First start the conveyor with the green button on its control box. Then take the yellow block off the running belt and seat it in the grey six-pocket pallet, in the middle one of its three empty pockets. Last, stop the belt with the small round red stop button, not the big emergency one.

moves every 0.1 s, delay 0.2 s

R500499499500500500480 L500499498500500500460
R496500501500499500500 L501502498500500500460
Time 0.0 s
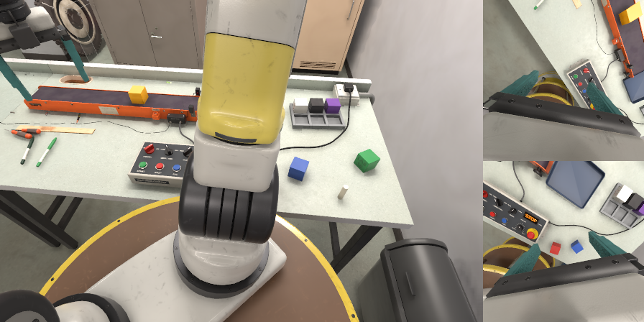C550 R515595401500600500578500563110e510481325 L395585377500600500578500562110e411490293

R490502504500498500500 L503505499500500500460
R480506510501496500500 L506511499
R470509517501493501500 L509516499
R463511521500491501500 L512520499501500500460
R459513523500491501500 L513522499501500500460
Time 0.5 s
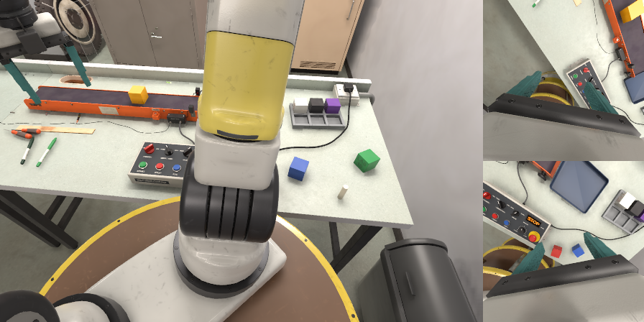C550 R508597405500600500575500566090e509482328 L397588377500600500578500562087e411491294

R457513524501491501500 L514523498500500500460
R457513524501491501500 L514523498500500500463
R457513524501490501500 L514523498
R457513524502490501500 L514523499
R457513524502491501500 L514522499
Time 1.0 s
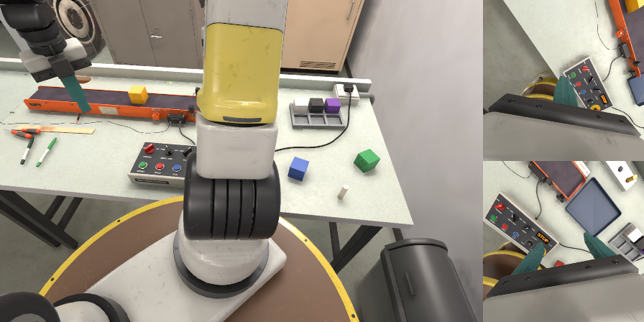C550 R486604419498600500562501578090e504488344 L404601377500600500578500562000e413492298

R457513524501491501500 L514523499
R457513524501490501500 L513523499
R457513524501490501500 L513523499
R458513524501491501500 L513523498
R457513524501491501500 L512524498
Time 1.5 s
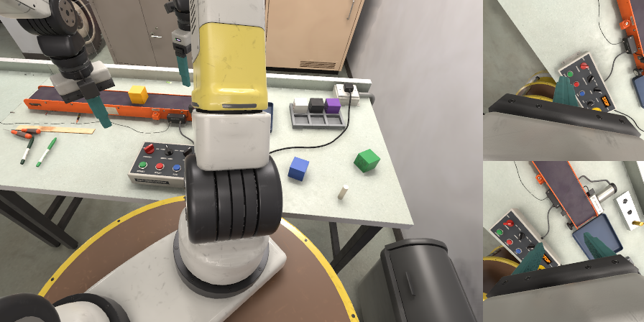C550 R462612433497600501547501588090e495499359 L412614377500600500578500562000e415495303

R457513524501490501500 L511524499
R457513524501490501500 L511524499
R458513524502491501500 L510525499
R458514524502491501500 L509526499
R459518522501490501500 L508525499
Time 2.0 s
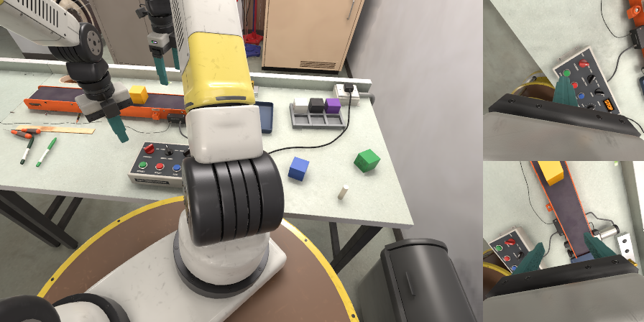C550 R439620447495600500530501595090e482515374 L418628377500600500578500562000e418500310

R463526520501490501500 L507526498
R472533515501492501500 L505525498
R483538509501495501500 L503523499
R491536504501497501500 L502520499
R497530501 L502516499
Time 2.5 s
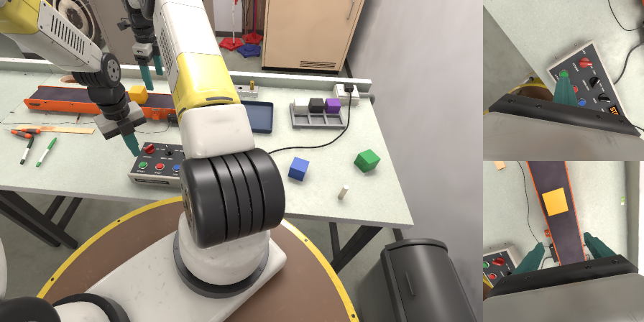C550 R420634458494600500514501599090e468538384 L422643376500600500578500562000e420507318

R500521499 L501511499
R500514499 L500507499
R500507498 L500504499
hold
hold
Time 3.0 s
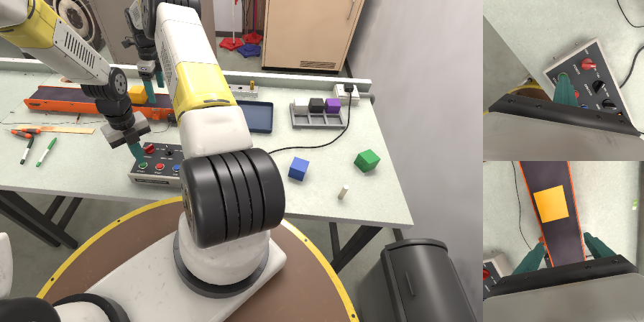C550 R418648459493600500512501599090e465549387 L423650377500600500578500562000e420511322

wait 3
L500499498
R500498497 L500498498
L500498498
R500498498
hold
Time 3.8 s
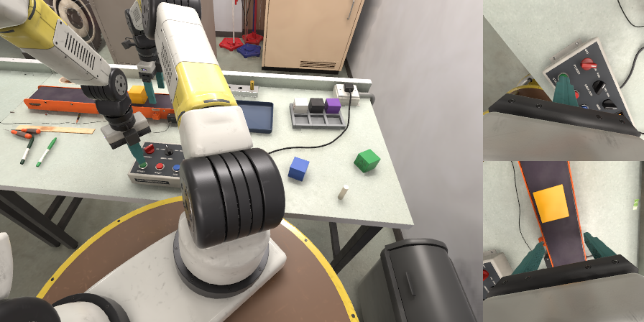C550 R418648458493600500512500599090e465548387 L423650376500600500578500562000e420511322

hold
L499500499
L499502499
L499504499
L500504498
L500504498
L500504499
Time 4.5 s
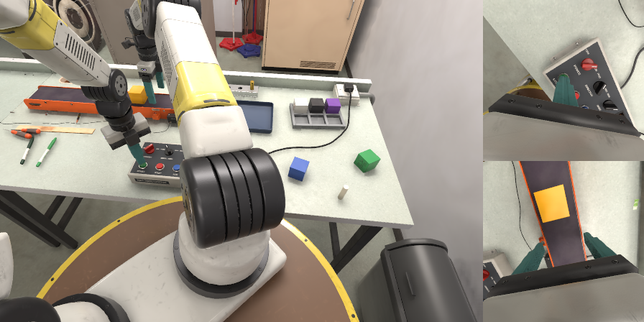C550 R418647458493600500512500599090e466548387 L422651376500600500578500562000e420512323

L500504499
L500504499
L500504499
L500503499
L500503499
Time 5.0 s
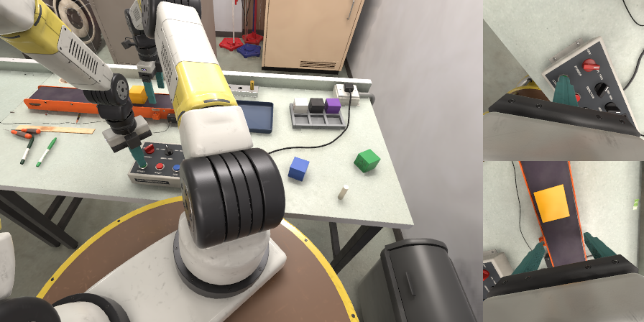C550 R418647458493600500512500599090e466548387 L422653376500600500578500562000e420514324

L500504499
L500505499
L500499499
hold
hold
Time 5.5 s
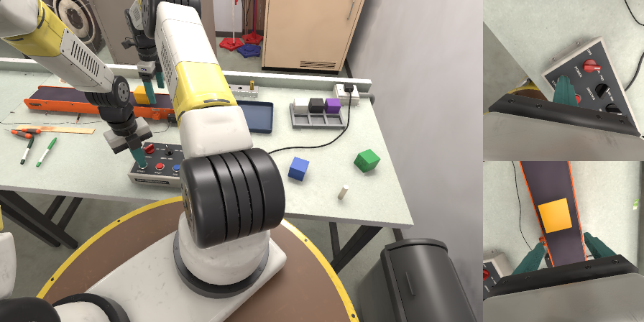C550 R418647458493600500512500599090e465548387 L422655376500600500578500562000e420514325

hold
hold
hold
hold
R505499498500500500460 L500494498
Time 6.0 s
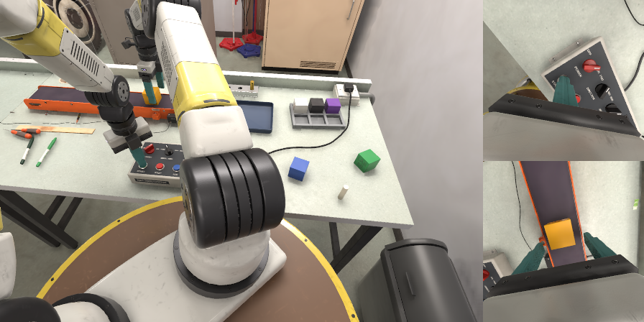C550 R418647458493600500512500599090e465548387 L422654376500600500578500562000e420514325

R510499497500500500460 L500489498
R514499497500500500460 L500487499
R515499497 L500488499
R516499497 L500492499
R516499496500500500460 L500495499
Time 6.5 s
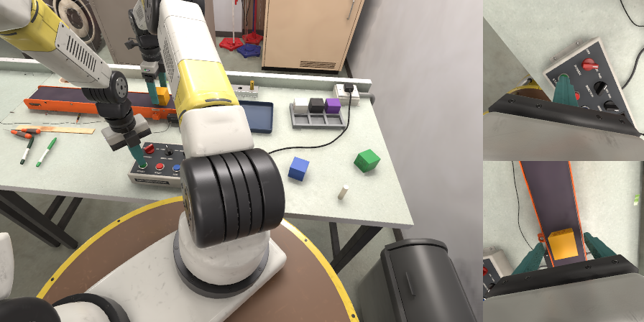C550 R422648458493600500512501599090e468546387 L422651376500600500578500562000e420512323

R516498497500500500460
R516499497500500500490
R516499497500500500490
R516498497500500500490
R515494497
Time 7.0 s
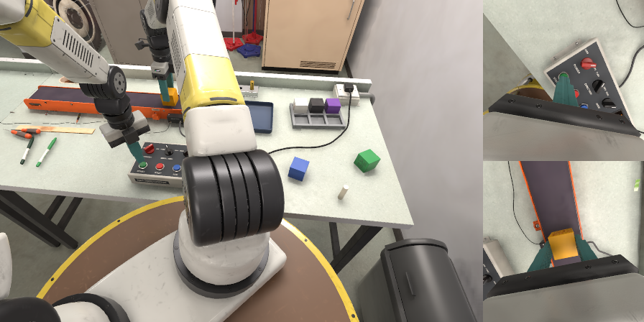C550 R431648457493600500512501599050e474541387 L422649376500600500578500562000e420511322

R513488497
R512479497
R511473498
R508472498
R505475498
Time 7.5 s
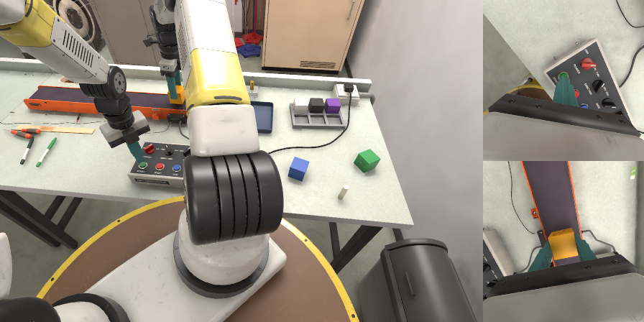C550 R439643456493600500512500599049e480535385 L422649376500600500578500562000e420511322

R504483498
R503490498
R501495499
R500497499
hold
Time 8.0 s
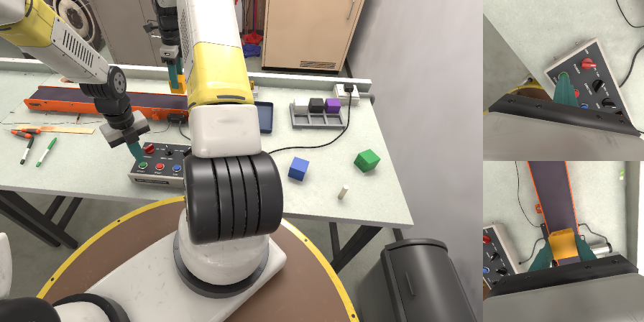C550 R442633456493600500512501599049e482529383 L422649376500600500578500562000e420511322

hold
hold
hold
hold
hold
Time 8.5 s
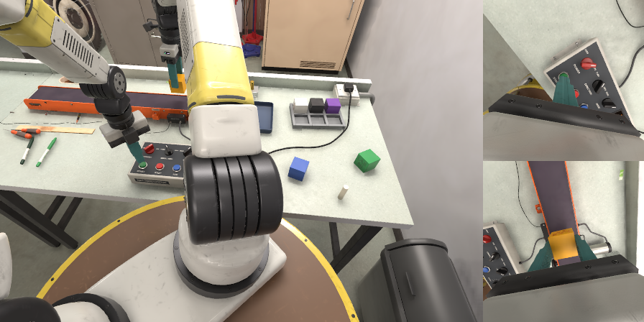C550 R442632456493600500512501599049e482528383 L422649376500600500578500562000e420511322

hold
R509499498501503500500
R520498496501506500500
R535498494500510500500
R545499494499514500500
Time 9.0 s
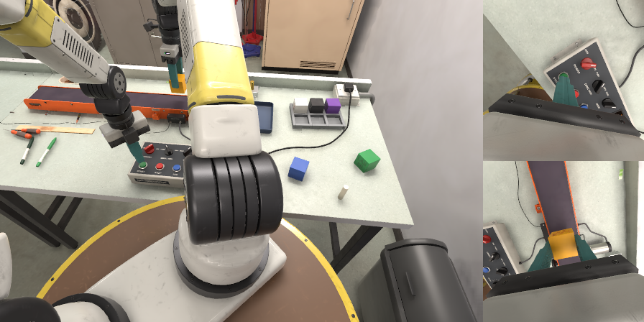C550 R443632456493600501514500599049e483528382 L422649376500600500578500562000e420511322

R550499493499516500500
R551498493500516500500
R551498493500515500500
R551498493500515499500
R551498493500516499500
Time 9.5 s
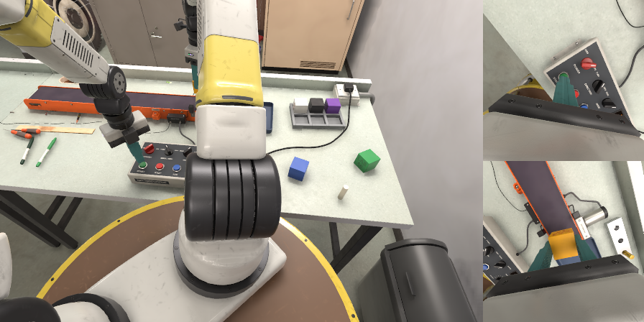C550 R467632453493600502538500592049e495519378 L422649376500600500578500562000e420511322

R551498493500516500500
R552499493500515500500
R551498494500515500500
R551498493500516499500
R551498493500516499500
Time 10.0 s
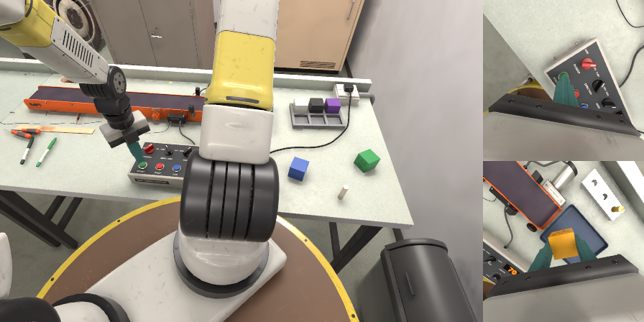C550 R495632450495600504563500577049e506514374 L422649376500600500578500562000e420511322

R551498493500515500500
R551499493500515500500
R551499493500516500500
R551498493500516500500
R551498493500515500500
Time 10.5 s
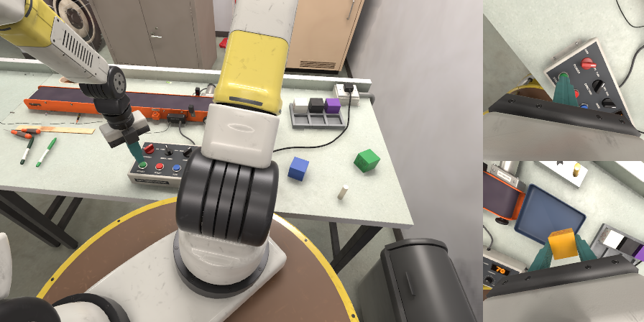C550 R523632447496600505583500555049e517513371 L422649376500600500578500562000e420511322

R551499493501515499500
R551500493501516499500
R551501493500516500500
R551505494500516500500
R548510494500515499500
